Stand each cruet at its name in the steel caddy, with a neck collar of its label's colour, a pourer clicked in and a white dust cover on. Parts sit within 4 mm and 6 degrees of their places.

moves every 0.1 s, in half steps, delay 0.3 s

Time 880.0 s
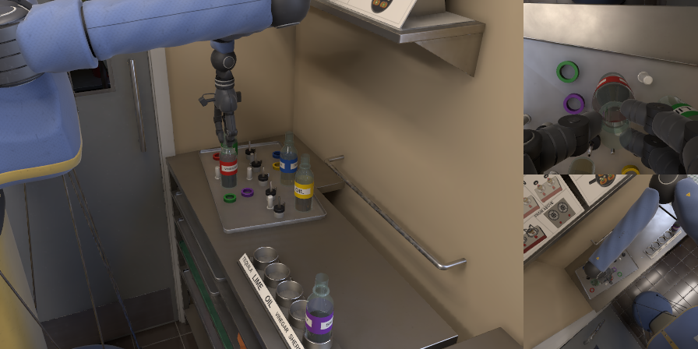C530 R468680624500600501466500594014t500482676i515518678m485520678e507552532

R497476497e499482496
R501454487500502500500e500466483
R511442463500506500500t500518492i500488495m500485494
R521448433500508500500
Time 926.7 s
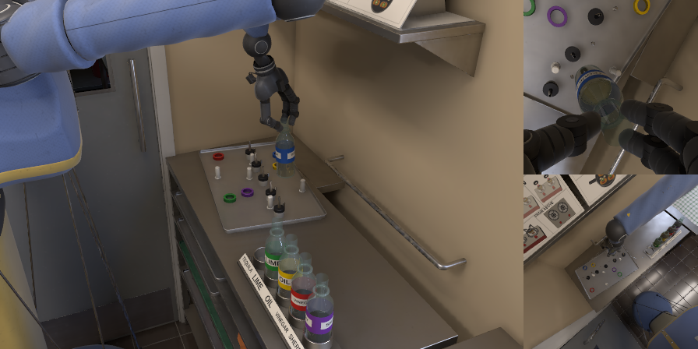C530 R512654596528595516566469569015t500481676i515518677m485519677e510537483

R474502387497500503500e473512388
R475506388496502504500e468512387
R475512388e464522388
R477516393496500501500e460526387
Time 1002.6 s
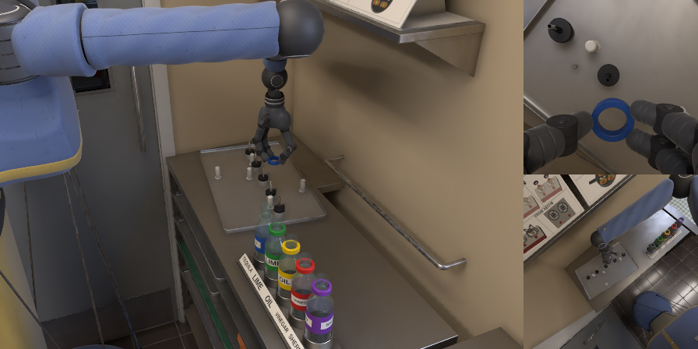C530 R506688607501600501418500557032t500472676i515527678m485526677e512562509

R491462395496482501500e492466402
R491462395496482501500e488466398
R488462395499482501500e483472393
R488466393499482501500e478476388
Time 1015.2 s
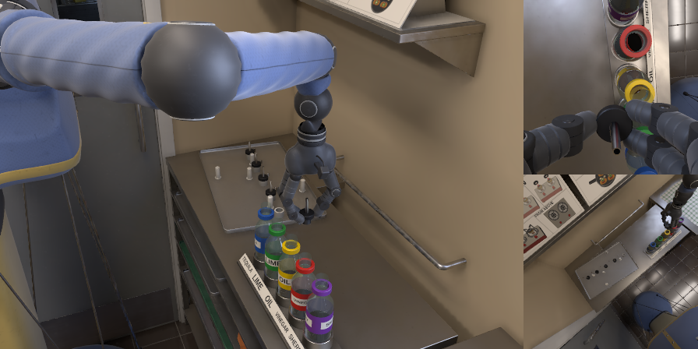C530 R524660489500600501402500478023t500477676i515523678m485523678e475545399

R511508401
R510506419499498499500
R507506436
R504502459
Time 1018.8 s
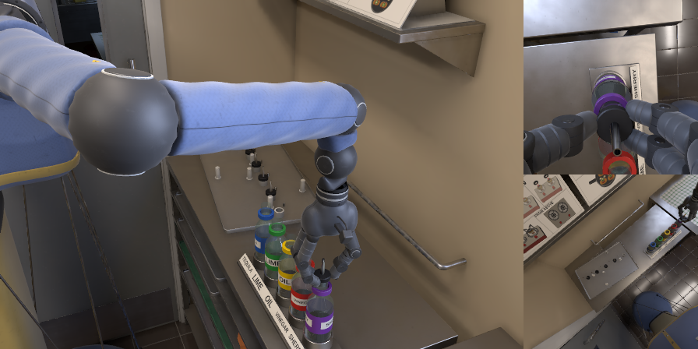C530 R529672453498600498403497478023t500477675i515523678m485523678e458555382

Rt500497500i500503500m500503500
Rt500493500i500507500m500507500
Rt500494501
Ri500504500m500504500
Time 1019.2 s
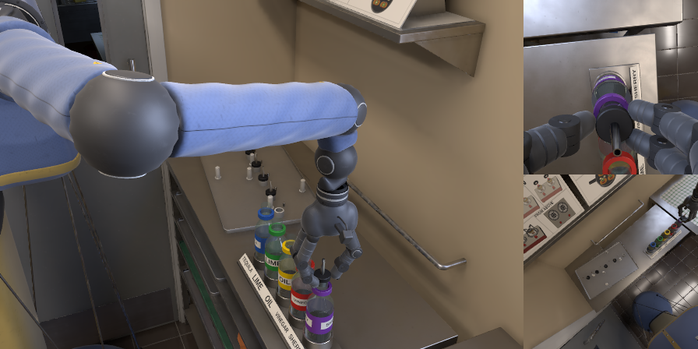C530 R529672453497600498403497478029t500474676i515526678m485526678e458555382

Ri500501500m500501500
R496492501t500499500
R497472500
R497448503
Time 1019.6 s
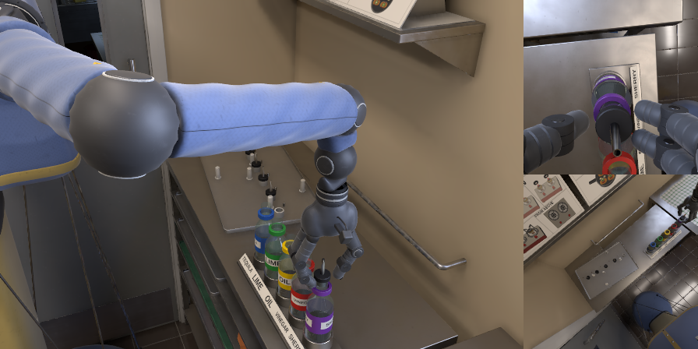C530 R529673453498600498403497478041t500468676i515532678m485532678e458555382

R497426508
R497418520
R499450555e528472525
R500492593500498500500e557468551
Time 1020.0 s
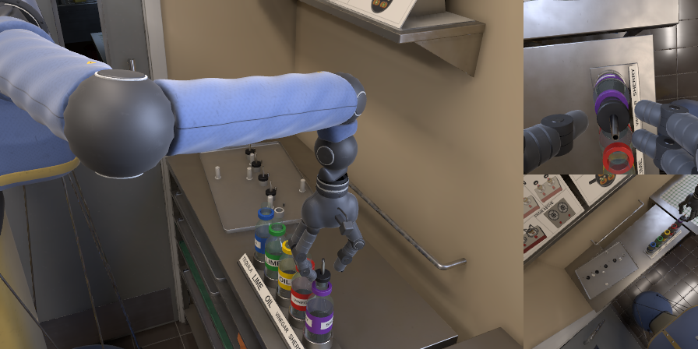C530 R529666453498600498403498477042t500467676i515532678m485532678e456554381

R503518613500496500500e571474565
R503526616e570482566
R501530610501498501500e568486570
R499528609501496499500
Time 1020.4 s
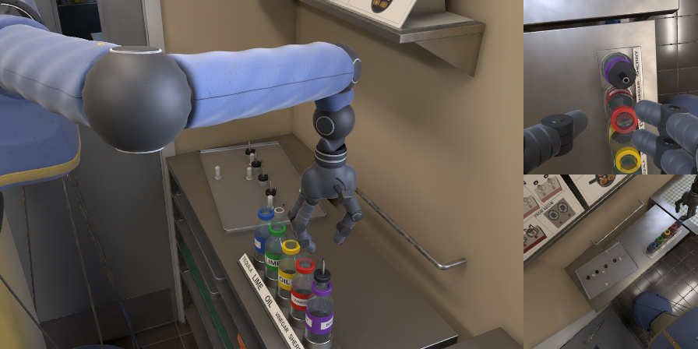C530 R530658466498600498403498477042t500467676i515532678m485532678e462549386

R498528610
R498528610
R496530612503498500500e560506579
R496530615503496500500e558502586
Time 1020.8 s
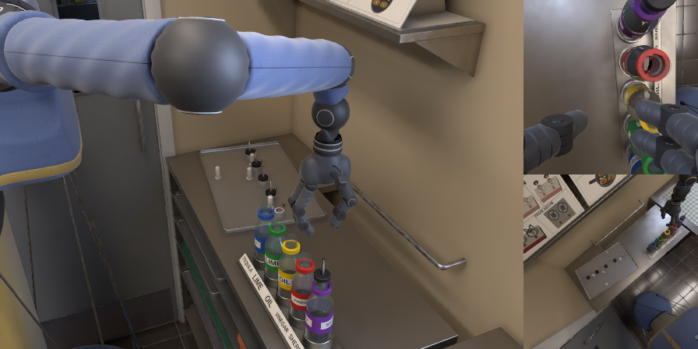C530 R531665490498600498403498474042t500467676i515532678m485532678e477545402

R492530610501496499500
R488530609
R482530609503498497500
R479530609503496497500e543518587
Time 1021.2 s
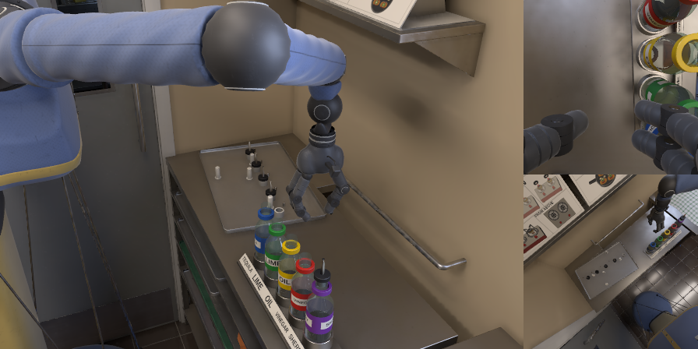C530 R530672513498600498404497473042t500467676i515532678m485532678e490544420

R476528609e540516590
R474528609501498499500e537520593
R469530608501498499500e533526589
R467530605503496500500e529526593
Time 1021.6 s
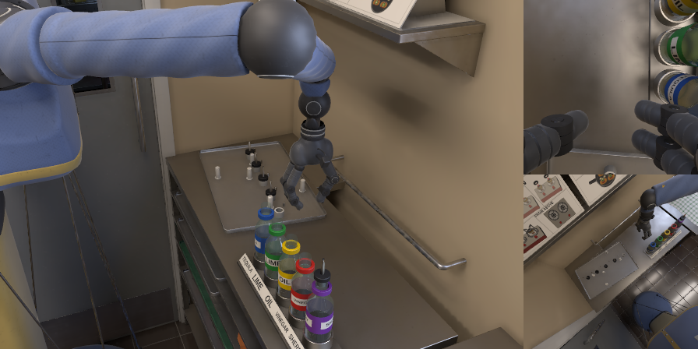C530 R527679535499600498404499471042t500467676i515532678m485532678e501547439

R462528603
R459530606501498499500
R459530603501498499500
R459528603501496499500e513528598
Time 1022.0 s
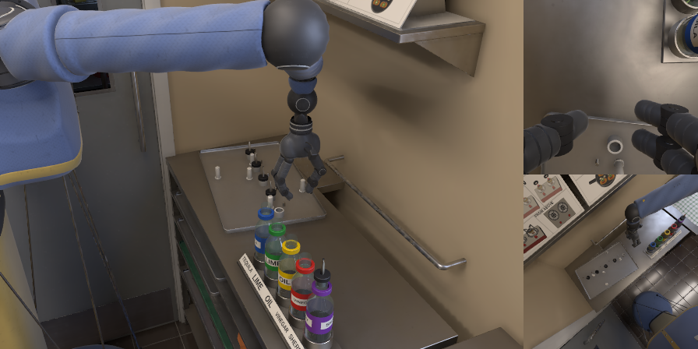C530 R521686558499600499405499469042t500467676i515532678m485532678e508551460

R458528602e510526595
R457530603501496499500e506530602
R462526595
R465526584501498499500
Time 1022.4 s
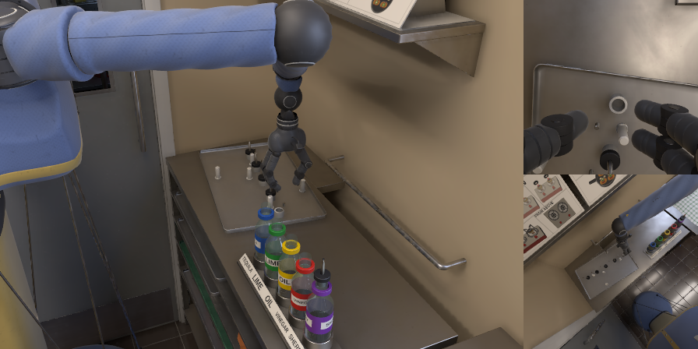C530 R513693580499600499406499467042t500467676i515532678m485532678e512556481

R473516567
R478512548
R489506526
R494500509
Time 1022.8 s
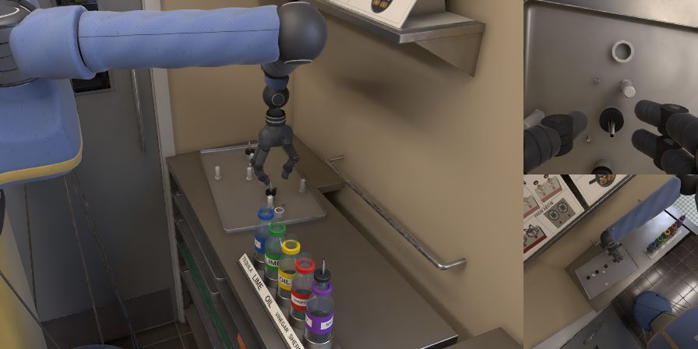C530 R506699599500600499406499466042t500467676i515532678m485532678e513562501

hold
hold
R499512501
R497528503
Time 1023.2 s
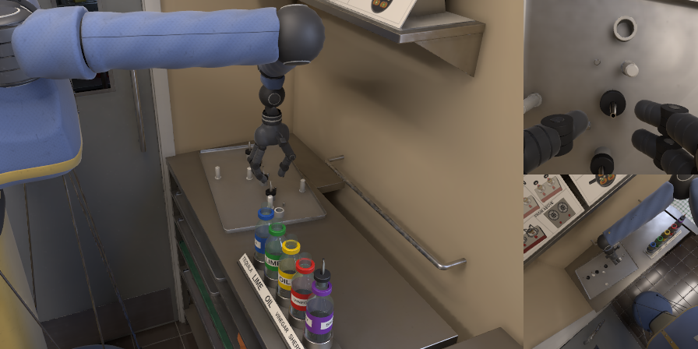C530 R504700603500600500406500465042t500467676i515532678m485532678e513564507

R496542501
R499546501e499530510
R499544501
R497536500t500504500i500496500m500496500
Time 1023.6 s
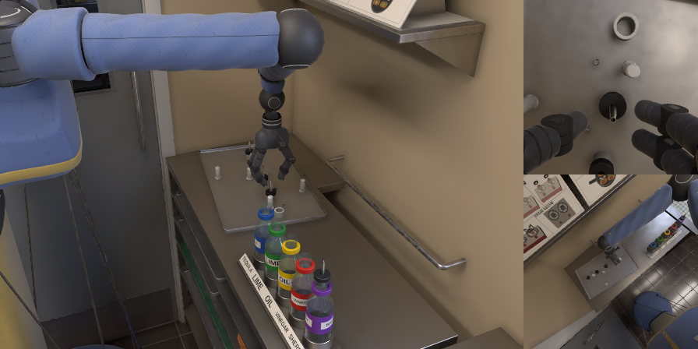C530 R504704603500600500406500465042t500467676i515532678m485532678e513567508

R497528500i500495500m500495500
R497520500t500504500i500495500m500495500
Rt500504500i500495500m500495500
R497502500t500504500i500495500m500495500
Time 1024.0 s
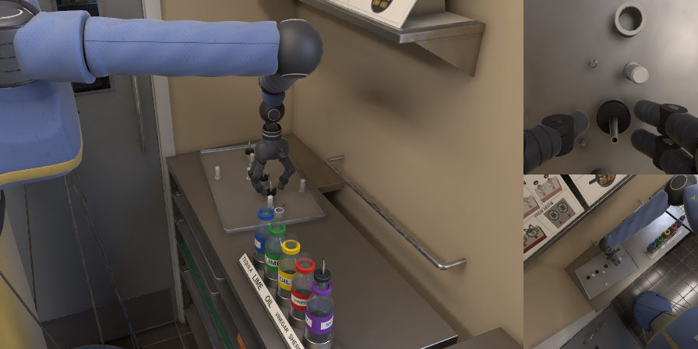C530 R504713603500600500406500465038t500469676i515530678m485530678e512572510

Rt500504500i500495500m500495500
Rt500499500i500495500m500495500
Rt500504499i500496499m500497499
R497498503t500514495i500490496m500490496
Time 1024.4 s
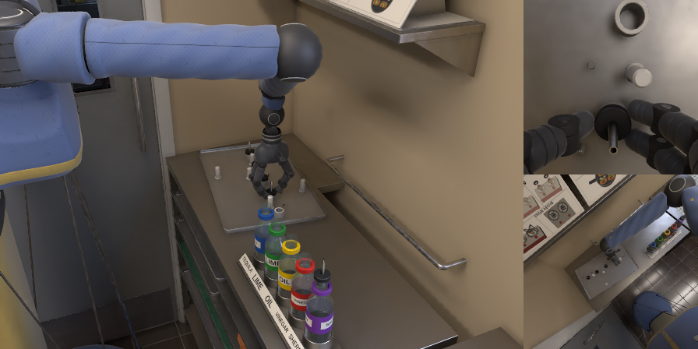C530 R504716603500600500406500465028t500474676i515524678m485524678e512574510

Rt500524491i500484494m500484494
Rt500525490i500483493m500483493
Ri500482493m500482493
R497496500i500481493m500481493
R497492500
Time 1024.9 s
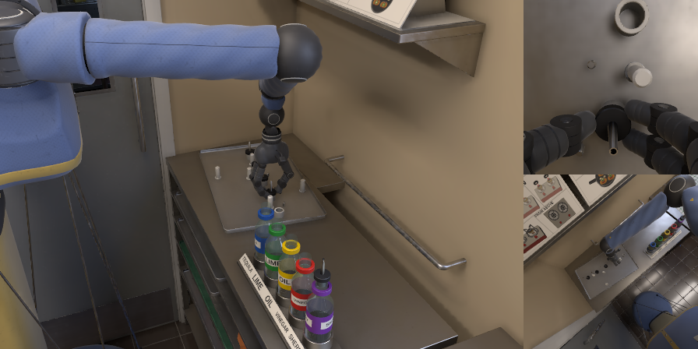C530 R504716604500600500406500465024t500476676i515522678m485522678e512575510

R497474500
R497450497
R501430479
R504422456500498500500
R507426431e504442425
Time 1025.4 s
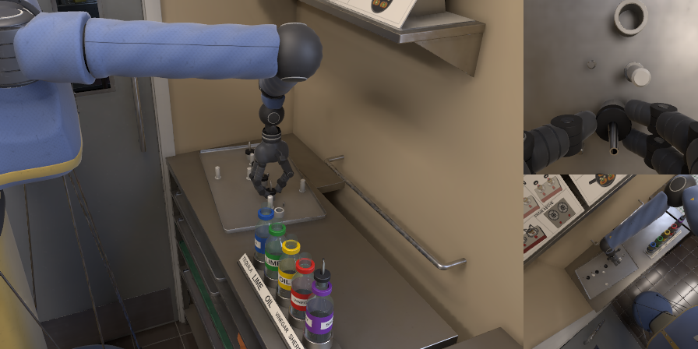C530 R504714603500600500406500465023t500476676i515522678m485522678e512573509

R508432412
R511440401
R511450398
R511452395499498501500e487466397
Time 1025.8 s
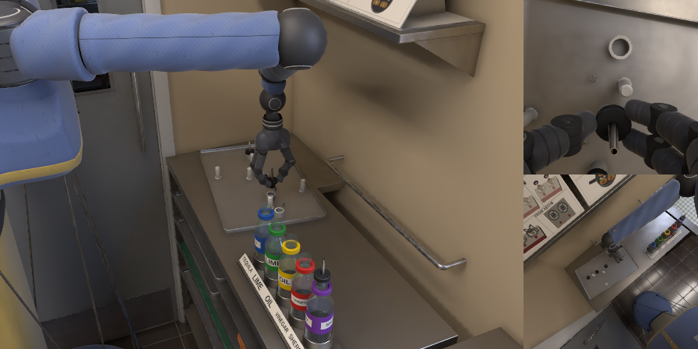C530 R505699595500600501406501465023t500476676i515522678m485522678e513563498

R511454395e483464395
R511454395
R511454395
R511454395
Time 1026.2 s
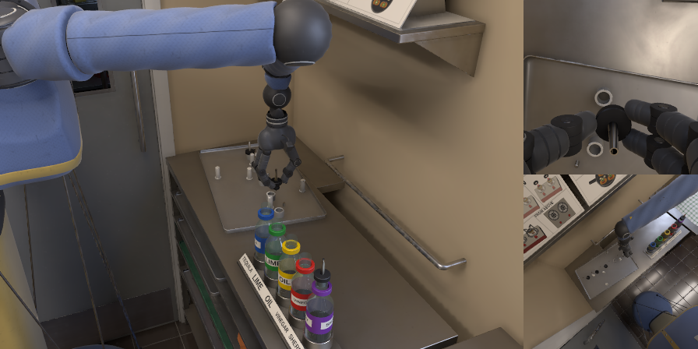C530 R508688573501600501407501464023t500476676i515522678m485522678e511554476

R511454395e463474398
R511454395497498500500
R511454395
R511454395499498501500
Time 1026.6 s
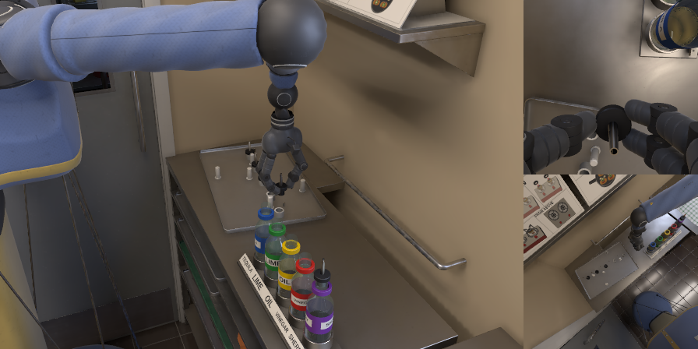C530 R511679551500600501407501464023t500476676i515522678m485522678e506548452

R512456394e443490396
R512460391e440494401
R512464391e437498404
R512472391e436508408
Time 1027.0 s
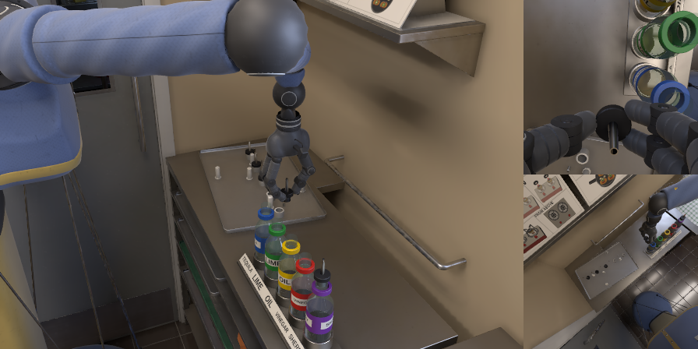C530 R514670529500600501407501463023t500476676i515522678m485522678e496544429

R512480391497498500500e436516414
R512488388e435520418
R512494388e433524423
R511502395e436528428
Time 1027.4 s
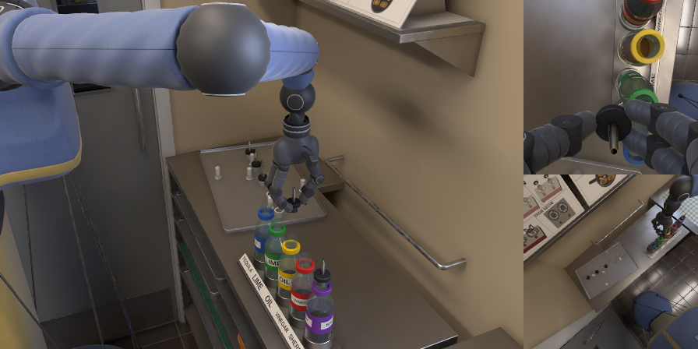C530 R517663505500600501407500462023t500476676i515522678m485522678e482543408

R509508411e447528445
R507510431e460522461
R504508450
R501502476499498499500
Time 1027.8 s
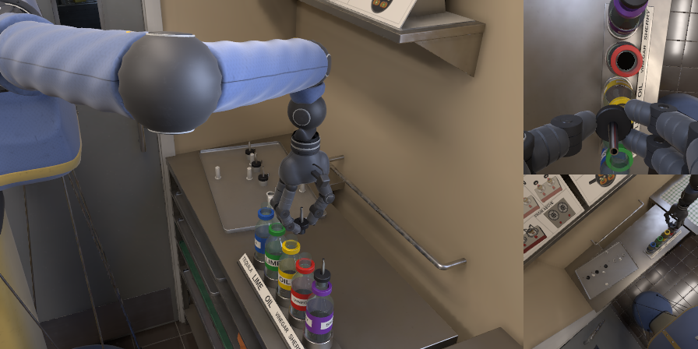C530 R520662482500600501408500461023t500476676i515522678m485522678e468548392

hold
hold
hold
hold
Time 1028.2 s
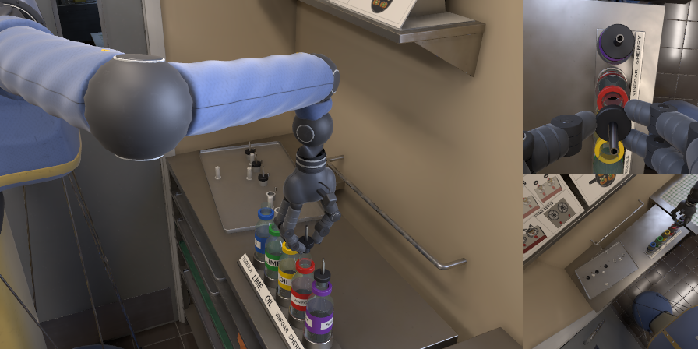C530 R522664470500600500408500461023t500476676i515522678m485522678e461551385

R497500500
R496504499
R496506501
R496508501
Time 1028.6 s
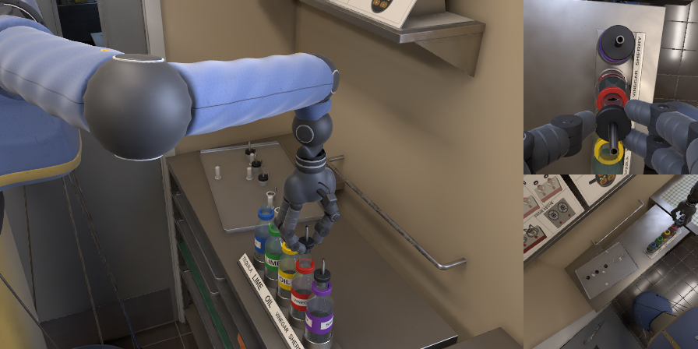C530 R522664470500600500408500461023t500476676i515522678m485522678e461551385

R497508503
R497508500
R497508500
R497508500
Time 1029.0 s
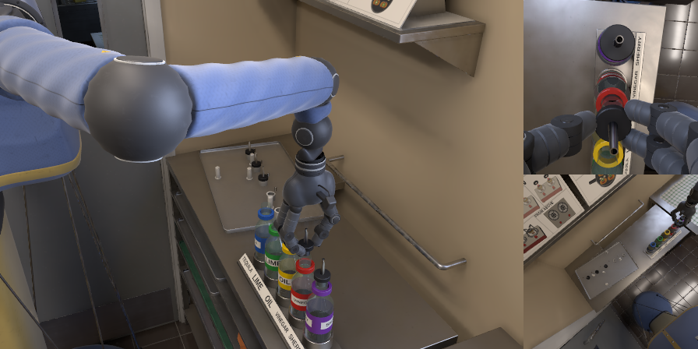C530 R521666470500600500408500461023t500476676i515522678m485522678e461552385

R496508501
R497508503
R497508503
R497508503
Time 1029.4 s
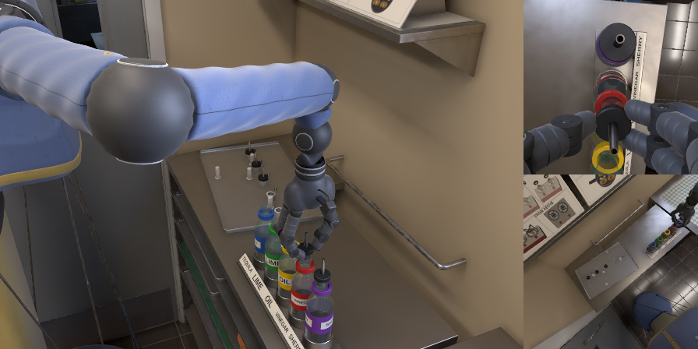C530 R521669470500600500408500461023t500476676i515522678m485522678e462552386

R496508501
R497508500
R497508500
R496512501
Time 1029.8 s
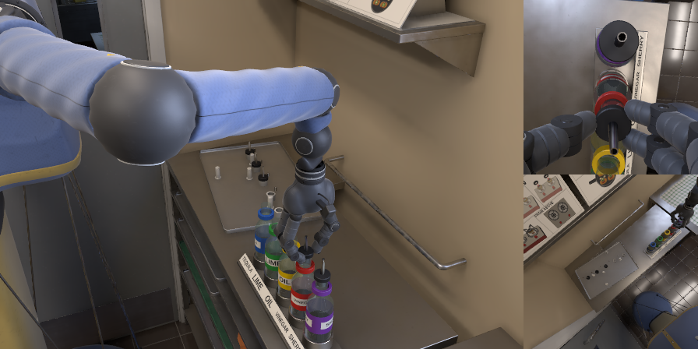C530 R522671470500600500408500461023t500476676i515522678m485522678e462553386

R496514501
R497514500
hold
hold
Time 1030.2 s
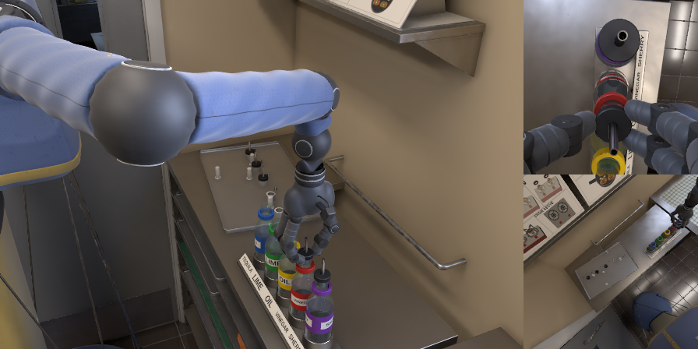C530 R521672470500600500408500461023t500476676i515522678m485522677e462553386

R496504501t500518493i500486495m500486495
R496498501t500506498i500495499m500495499
R496498501t500499500i500501500m500501500
Rt500498500i500502500m500502500
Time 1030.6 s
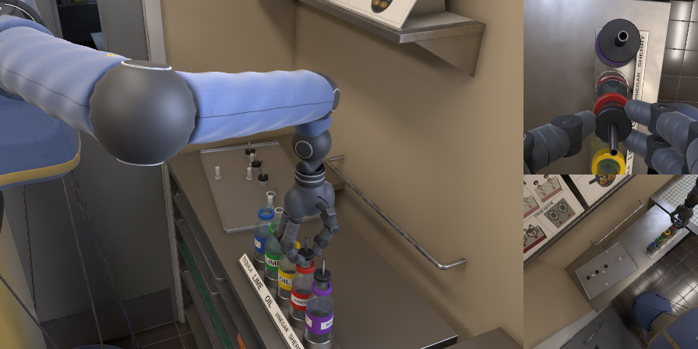C530 R522672470500600500408500461023t500476676i515522677m485522677e463554386

Rt500497500i500503500m500503500
Rt500496500i500503500m500503500
Rt500493500i500507500m500507500
Rt500495500
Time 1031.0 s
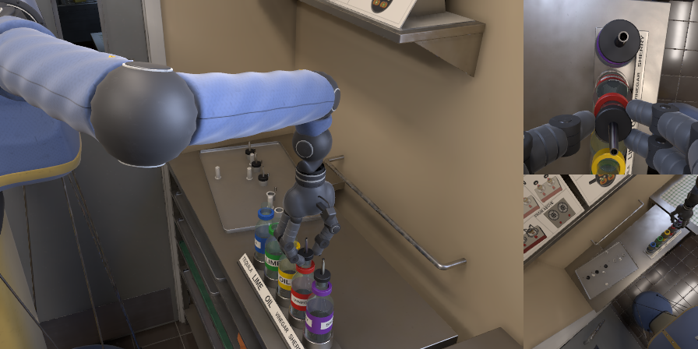C530 R522672470500600500408500461027t500474676i515524678m485524678e462554386

hold
hold
R497474500e496488499
R496450501t500500501e490488493
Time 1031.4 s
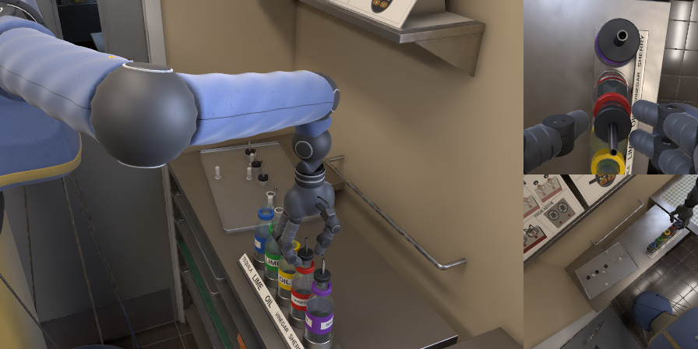C530 R521672470500600500408500461040t500468676i515530678m485530678e462554386

R497424506e487484490
R494418514e494480497
R492432551e523468525
R485462589
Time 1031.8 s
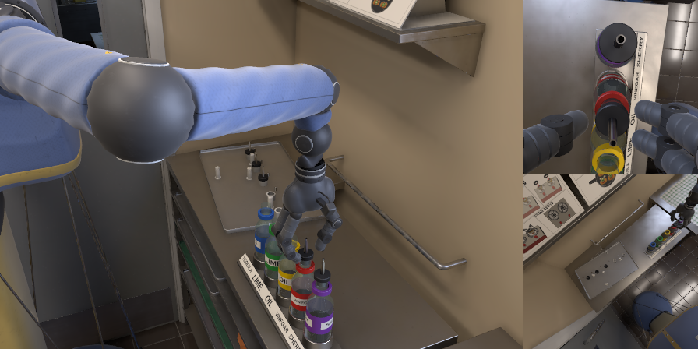C530 R522668470501600500408500461042t500467676i515532678m485532678e461552385

R484486610
R482498615
R482508612e564478572
R479514606e561482575
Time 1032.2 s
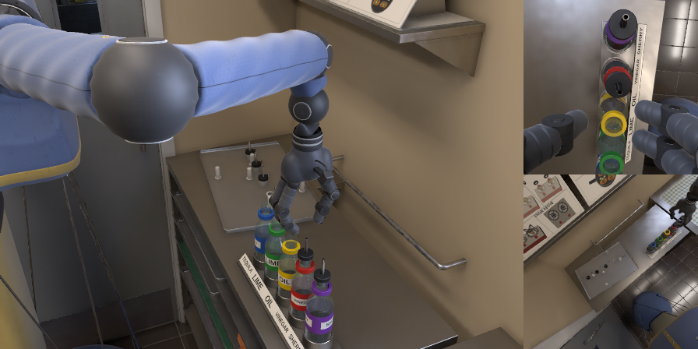C530 R520655479501600500408501461042t500467677i515532678m485532678e465546390

R479520606503498500500e558490575
R479524606e558500580
R482526606e557502585
R484530608e556508589
